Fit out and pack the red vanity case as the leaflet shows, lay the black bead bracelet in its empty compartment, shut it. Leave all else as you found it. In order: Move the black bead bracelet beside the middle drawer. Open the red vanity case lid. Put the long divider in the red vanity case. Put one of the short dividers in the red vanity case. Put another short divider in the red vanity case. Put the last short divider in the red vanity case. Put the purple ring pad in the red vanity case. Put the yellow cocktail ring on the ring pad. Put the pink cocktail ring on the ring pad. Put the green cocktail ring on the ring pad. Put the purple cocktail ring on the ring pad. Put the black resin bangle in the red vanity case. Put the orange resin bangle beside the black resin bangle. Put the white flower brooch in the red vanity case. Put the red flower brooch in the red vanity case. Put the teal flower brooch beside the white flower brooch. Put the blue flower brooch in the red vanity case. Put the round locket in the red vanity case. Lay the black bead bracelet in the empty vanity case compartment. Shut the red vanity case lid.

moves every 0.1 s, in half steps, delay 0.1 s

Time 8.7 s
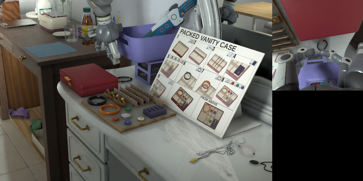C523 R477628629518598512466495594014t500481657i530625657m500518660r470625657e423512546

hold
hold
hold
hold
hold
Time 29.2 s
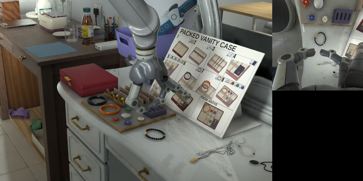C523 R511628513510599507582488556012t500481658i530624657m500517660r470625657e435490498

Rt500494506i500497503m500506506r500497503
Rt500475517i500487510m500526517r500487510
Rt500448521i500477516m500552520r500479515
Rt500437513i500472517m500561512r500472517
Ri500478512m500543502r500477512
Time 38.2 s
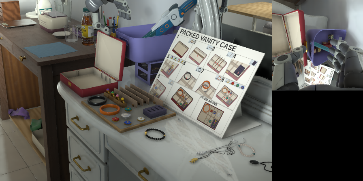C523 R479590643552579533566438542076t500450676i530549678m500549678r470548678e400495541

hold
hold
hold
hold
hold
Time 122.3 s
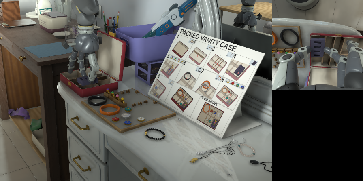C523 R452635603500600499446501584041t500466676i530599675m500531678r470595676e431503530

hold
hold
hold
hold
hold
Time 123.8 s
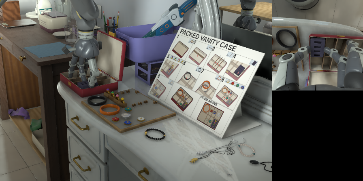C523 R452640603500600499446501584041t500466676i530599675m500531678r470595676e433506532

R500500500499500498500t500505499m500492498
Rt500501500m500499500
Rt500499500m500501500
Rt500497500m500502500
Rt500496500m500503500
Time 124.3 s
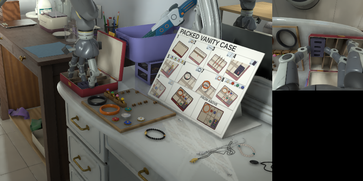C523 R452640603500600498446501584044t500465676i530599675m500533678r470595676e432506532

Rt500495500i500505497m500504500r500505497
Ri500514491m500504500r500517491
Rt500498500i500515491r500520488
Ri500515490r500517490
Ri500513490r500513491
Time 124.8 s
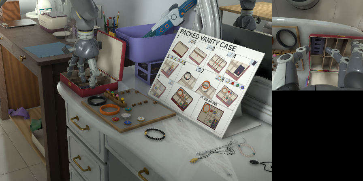C523 R452640603500600499446501584053t500461676i530613667m500537678r470611667e432506532

Ri500508493r500509493
Ri500505495r500507494
Ri500504496
Ri500503497
R499492498i500503497
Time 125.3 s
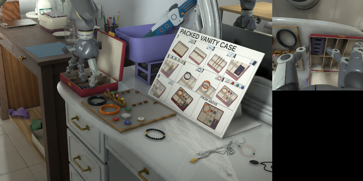C523 R452640603500600499446501584053t500461676i530619662m500537678r470624658e432506532

R499472498
R500454500i500506495
R500446500i500507494
R500452500i500508493
R500476500i500503497
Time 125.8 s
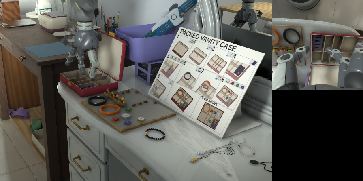C523 R452629603501600499446501584053t500461676i530624658m500537678r470624657e429500528

hold
R500502500
hold
hold
hold
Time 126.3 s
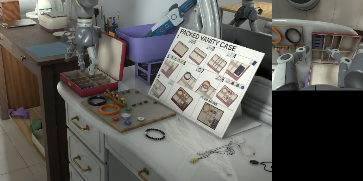C523 R452628603500600499446501584053t500461676i530624657m500537678r470624657e429500528

hold
hold
hold
hold
hold
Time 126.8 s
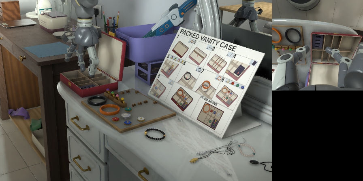C523 R452628603500600499446501584053t500461676i530624657m500537678r470624657e429500528

hold
hold
hold
hold
hold
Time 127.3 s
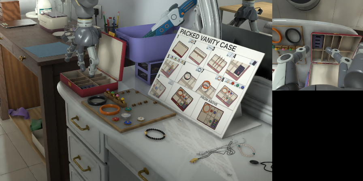C523 R452628603500600499446501584053t500461676i530624657m500537678r470624657e429500528

hold
hold
hold
hold
hold
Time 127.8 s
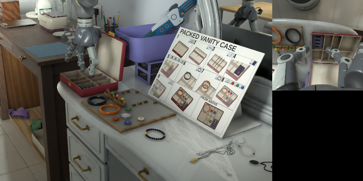C523 R452628603500600499446501584053t500461676i530624657m500537678r470624657e429500528

hold
hold
hold
hold
hold
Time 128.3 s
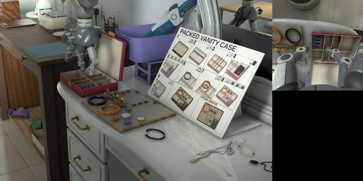C523 R452628603500600499446501584053t500461676i530624657m500537678r470624657e429500528

hold
hold
hold
hold
hold
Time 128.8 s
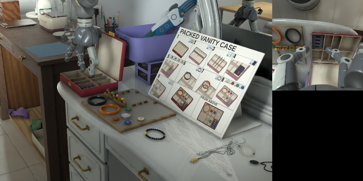C523 R452628603500600499446501584053t500461676i530624657m500537678r470624657e429500528

hold
hold
hold
R525498476501490502500t500505500m500496500
R550498449501478502500t500512500m500488500
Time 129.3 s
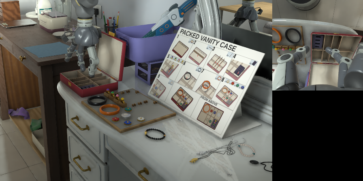C523 R454628601500600499443501582052t500461676i530624657m500537678r470624657e430500526

R571498427504470502500t500512500m500488500
R578498420504466502500t500513500m500488500
R582496415502464503500t500502499m500497499
R582498415501464502500t500505499i500497503m500493498r500497502
R581500416501464502500t500502500i500501500m500499500r500501500
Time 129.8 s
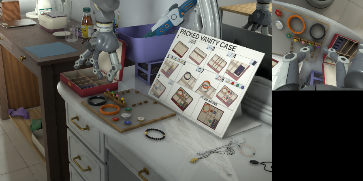C523 R473627581498600501422498562027t500474676i530624657m500524678r470624657e438498512

R575506422501466502500t500504499i500499501m500495499r500500501
R555524446501478502500t500506498i500496503m500492498r500496504
R529538471501490502500t500500501i500501499m500501500r500500499
R510528490500496500500t500502500i500502498m500498500r500500499
R502508499499498498500t500500501i500506495m500502502r500505496
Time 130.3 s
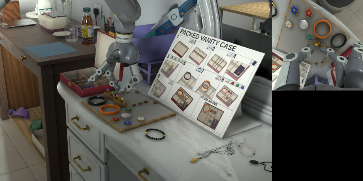C523 R488633566496600502410495543018t500477675i530620661m500519677r470619662e448502501

Rt500501500i500504497m500498500r500505496
R500500500i500504496m500501501r500505495
Rt500502499i500501499m500497499r500503497
Rt500501501i500502498m500501501r500502498
Rt500502499i500499500m500497499r500501500
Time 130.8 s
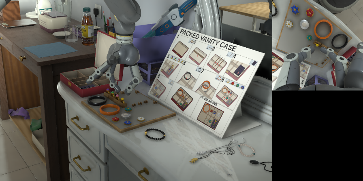C523 R488633566497600502410496543015t500479675i530624658m500518677r470624658e447502501

Rt500505499i500495504m500493498r500494505
Rt500499500i500501499m500501500r500499500
Rr500502498
Rm500505502r500506494
Rt500499501
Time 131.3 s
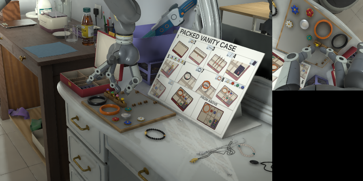C523 R488633566497600502410496543015t500479675i530624657m500518677r470620661e447502501

Rr500505496
Rr500503497
hold
R500510500r500505496
R500530500r500505496
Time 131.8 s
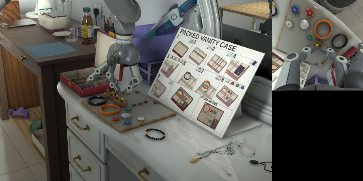C523 R488634566497600502410496543017t500479676i530625657m500519678r470619662e448503501

R502540499
R502534499r500503497
R499520498
hold
R500502500
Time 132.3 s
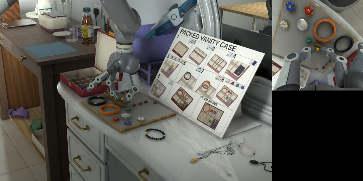C523 R488641566497600502410496543016t500479676i530625657m500519678r470624657e450506503

hold
hold
hold
hold
hold
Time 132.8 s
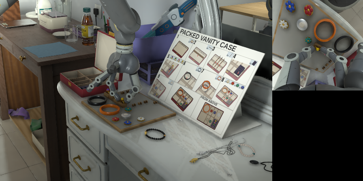C523 R488642566497600502410496543016t500479676i530625657m500519678r470625657e451506503

hold
hold
hold
hold
hold
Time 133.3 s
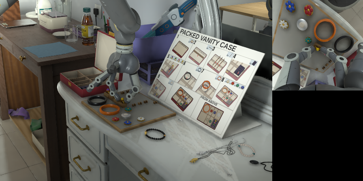C523 R488642566497600502410496543016t500479676i530625657m500519678r470625657e451506503

hold
Rt500502500m500498500
Rt500505500m500495500
Rt500505500m500495500
Rt500505500m500495500
Rt500501499m500498499
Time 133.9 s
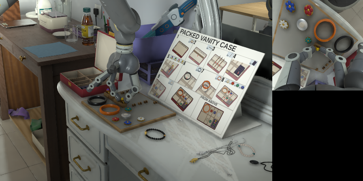C523 R488642566497600502410496543010t500482676i530625657m500516678r470625657e451506503

Rt500503498i500497503m500493497r500497502
Rt500506497i500493506m500489495r500493506
Rt500508497i500493506m500488495r500493506
Ri500492506r500492506
Ri500492506r500492506
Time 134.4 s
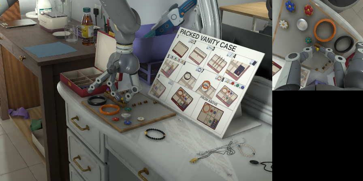C523 R488642566497600502410496543008t500483675i530619661m500514678r470619661e451506503

Ri500492506r500492506
Ri500492505r500492505
Ri500492505r500492505
Ri500492505r500492505
Ri500492505r500492505
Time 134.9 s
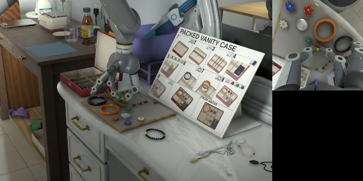C523 R488642566497600502410496543007t500483675i530607670m500514678r470606670e451506503

R500492500i500492504r500492504
R500480500
R500470500
R500464500i500496501r500497501
R500456500
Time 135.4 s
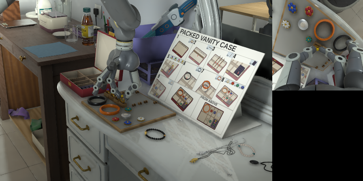C523 R488638566497600502410496543007t500483675i530597675m500514678r470597675e449504502

R500452500
R500466500
R500488500
hold
R500500500
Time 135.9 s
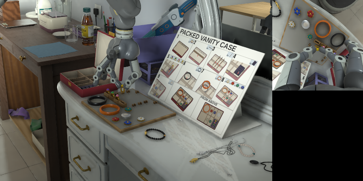C523 R488629566497600502410496543007t500483675i530594676m500514678r470595676e445500500

hold
hold
hold
hold
hold
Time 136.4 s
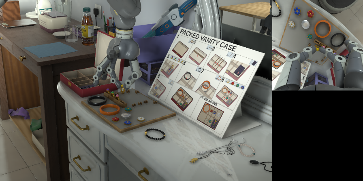C523 R488629566497600502410496543007t500483675i530594676m500514678r470595676e446500500

hold
hold
hold
hold
hold
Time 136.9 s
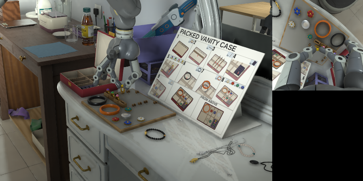C523 R488629566497600502410496543007t500483675i530594676m500514678r470595676e446500500

hold
hold
R481500525500502500500
R460500551
R447500568500504500500
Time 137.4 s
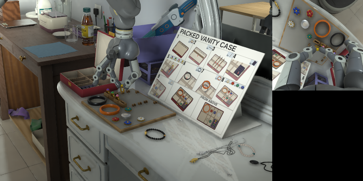C523 R487629568497600502410496544007t500483675i530594676m500514678r470595676e445500501

R443500573500504500500
R443502576500504500500
R443502576500504500500
R443500576500504500500
R443502573500504500500
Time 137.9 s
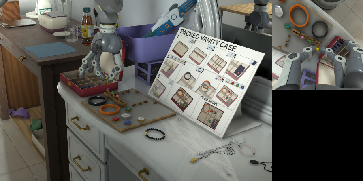C523 R471629588497600501412496547007t500483675i530594676m500514678r470595676e441502514

R447510568502504499500
R453520559503504501500
R470534538
R489542515
R498526504
